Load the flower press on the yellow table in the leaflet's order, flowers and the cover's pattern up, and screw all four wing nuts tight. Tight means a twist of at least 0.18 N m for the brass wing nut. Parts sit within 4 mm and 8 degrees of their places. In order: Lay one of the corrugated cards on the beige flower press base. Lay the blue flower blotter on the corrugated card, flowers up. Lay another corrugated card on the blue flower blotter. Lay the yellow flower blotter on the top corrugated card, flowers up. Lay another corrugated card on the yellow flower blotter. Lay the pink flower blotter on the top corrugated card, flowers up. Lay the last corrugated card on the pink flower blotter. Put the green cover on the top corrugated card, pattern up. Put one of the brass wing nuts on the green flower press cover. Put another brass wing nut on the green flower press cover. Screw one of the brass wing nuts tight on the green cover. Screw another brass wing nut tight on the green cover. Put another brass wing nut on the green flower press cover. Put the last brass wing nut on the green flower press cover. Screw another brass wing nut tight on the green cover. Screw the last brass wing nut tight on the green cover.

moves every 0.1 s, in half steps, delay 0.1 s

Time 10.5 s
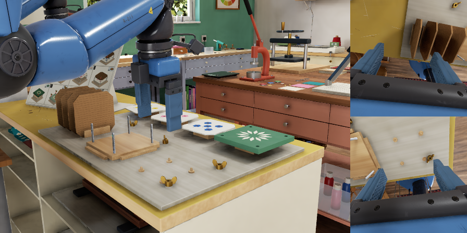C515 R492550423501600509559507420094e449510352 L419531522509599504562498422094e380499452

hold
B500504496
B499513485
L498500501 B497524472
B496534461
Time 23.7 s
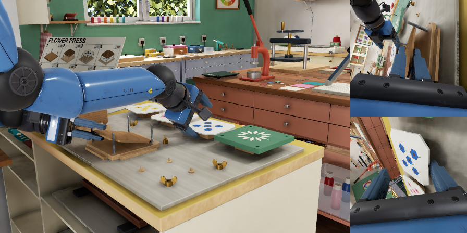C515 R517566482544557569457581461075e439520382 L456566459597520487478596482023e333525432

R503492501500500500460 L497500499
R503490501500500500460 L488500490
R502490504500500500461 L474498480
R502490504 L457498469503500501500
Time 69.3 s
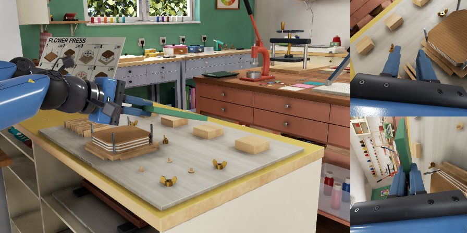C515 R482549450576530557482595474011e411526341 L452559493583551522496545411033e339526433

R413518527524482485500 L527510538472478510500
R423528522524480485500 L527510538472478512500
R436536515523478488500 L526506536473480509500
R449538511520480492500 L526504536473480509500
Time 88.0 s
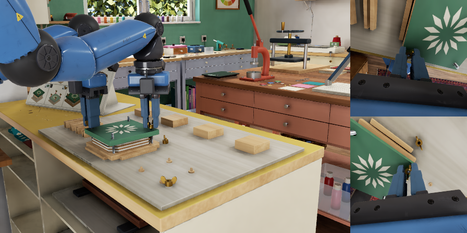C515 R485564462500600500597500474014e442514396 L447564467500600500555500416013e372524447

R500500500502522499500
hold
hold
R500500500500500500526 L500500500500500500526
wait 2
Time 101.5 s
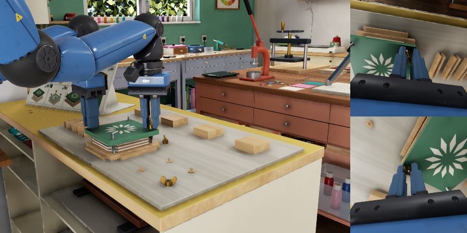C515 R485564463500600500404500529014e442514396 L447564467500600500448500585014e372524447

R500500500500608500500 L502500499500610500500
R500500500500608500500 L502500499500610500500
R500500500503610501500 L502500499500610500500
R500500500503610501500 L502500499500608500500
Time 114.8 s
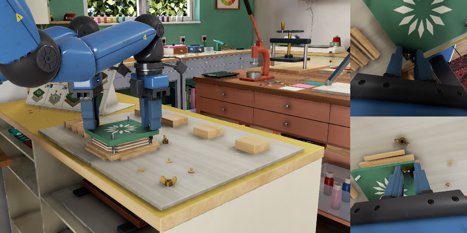C515 R485565463500600500569500428022e442514396 L447565467500600500504500400022e372524447

L500500500
R500498500500500500489 L500500500500500500489
hold
hold
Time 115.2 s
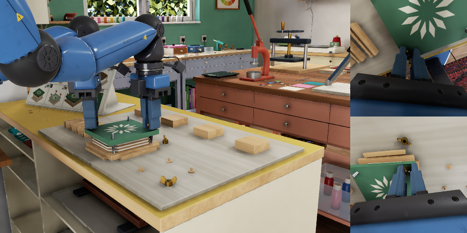C515 R485565463500600500570500429014e442514396 L447565467500600500505500400014e372524447

hold
R500500500500508500500 L499500498500508500500
R500500500500548500500 L499500498500548500500
R500500500500588500500 L500500500500588500500
R500500500500606500500 L500500500500606500500
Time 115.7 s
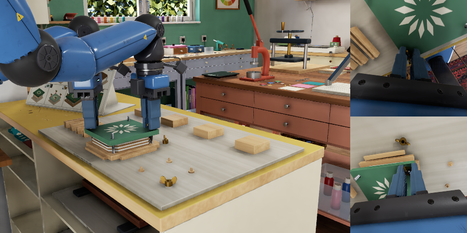C515 R485565463500600500558500419014e442514396 L447565467500600500489500401014e372524447

R498500501500608500500 L500500500500608500500
R498500501500608500500 L500500500500608500500
R498500501500610500500 L500500500500610500500
R498500501500610500500 L500500500500610500500
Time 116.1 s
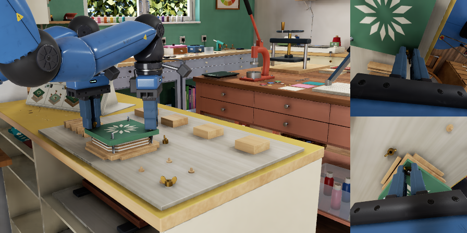C515 R485565463500600500481500402014e442514396 L447565467500600500420500440014e372524447

R498500501500608500500 L500500500500610500500
R498500501502608499500 L500500500500610500500
R498500501502610499500 L500500500500608500500
R498500501500610500500 L500500500500608500500
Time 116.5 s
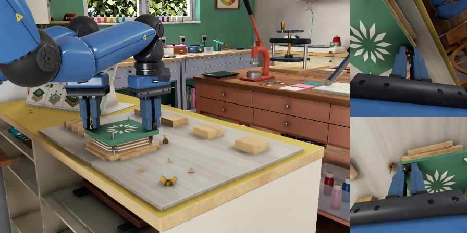C515 R485565462501600500414501448014e442514396 L447565467500600500402500519014e372524447

R499500503501608502500 L500500500500610500500
R501500502501608502500 L500500500500610500500
R500500500500610500500 L500500500500608500500
R500500500500610500500 L500500500500608500500
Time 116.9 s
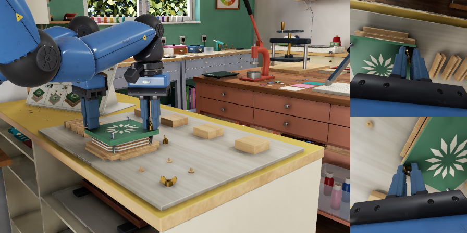C515 R485565463500600500404500529014e442514396 L447565467500600500448500586014e372524447

R500500500502608499500 L500500500500610500500
R500500500502608499500 L500500500500610500500
R500500500500610500500 L500500500500608500500
R500500500500610500500 L500500500500608500500
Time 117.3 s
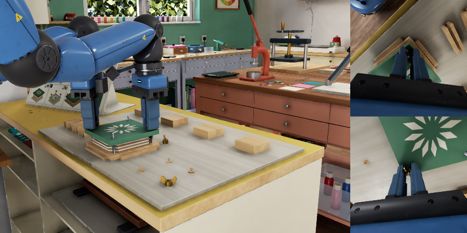C515 R485565463501600500457500590014e441514396 L447565467500600500529500596014e372524447

R502500499500608500500 L500500500500610500500
R502500499502608499500 L500500500500610500500
R502500499502610499500 L500500500500608500500
R502500499500610500500 L499500498500608500500
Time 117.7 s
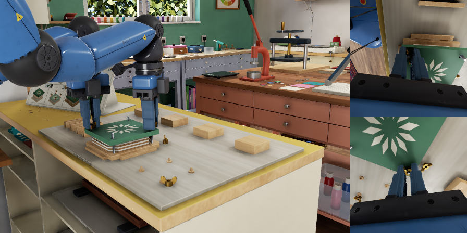C515 R485565463500600500538500592014e442514396 L447565467500600500590500543014e372524447

R502500499500608500500 L499500498500608500500
R501500497500608500500 L499500498500610500500
R501500497500610500500 L499500498500610500500
R499500498500610500500 L499500498500608500500
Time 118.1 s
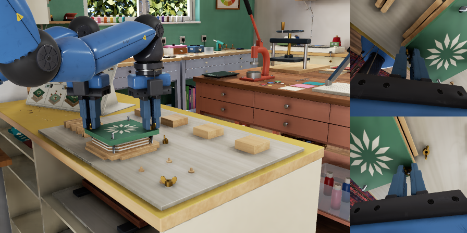C515 R485565463500600500594500534014e442514396 L447565467500600500592500462014e372524447

R499500498502602499500 L499500498500602500500
R499500498502562499500 L500500500500564500500
R499500498500522500500
hold
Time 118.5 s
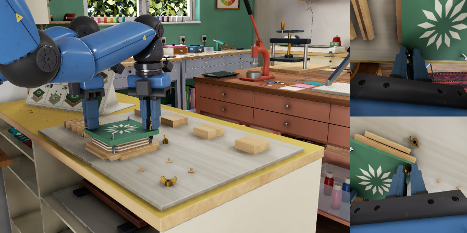C515 R485565463501600501594500466014e442514395 L447565467500600500547500412014e372524447

hold
R500500500500498500526 L500500500500500500526
hold
hold
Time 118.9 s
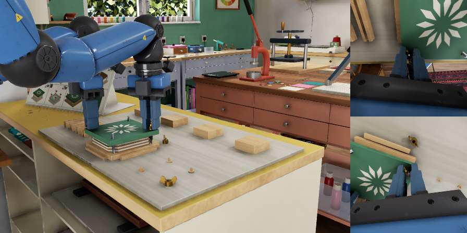C515 R485565463501600500594500465014e442514396 L447565467500600500546500411014e372524447

hold
hold
hold
R500498500500492500500 L499498498500492500500
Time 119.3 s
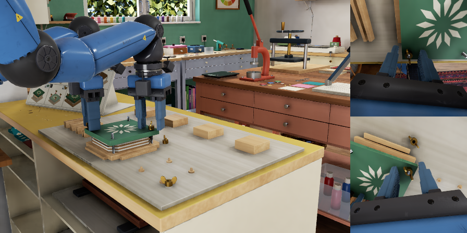C515 R485565463501600500594500465040e442514396 L447565467500600500546500411040e372524447

R499498498500454500500 L499498498500454500500
R499498498500414500500 L500500500500412500500
R500500500500396500500 L500500500500394500500
R500500500500392500500 L500500500500392500500
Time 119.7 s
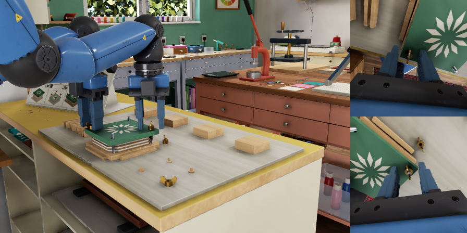C515 R485565462500600500600500509040e442514395 L447565467500600500581500441040e372524447

R500500500500390500500 L500500500500392500500
R500498500499390498500 L500500500500390500500
R500498500499390498500 L498500501500390500500
R498500501498390501500 L497498499500392500500
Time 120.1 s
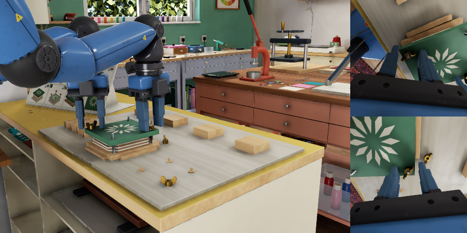C515 R485565463501600500551499586040e442514395 L447565467500600500595500530040e372524447

R500500500498392501500 L499498498500392500500
R500500500500392500500 L500500500500392500500
R499500498500392500500 L500500500500392500500
R499500498500392500500 L500500500500390500500
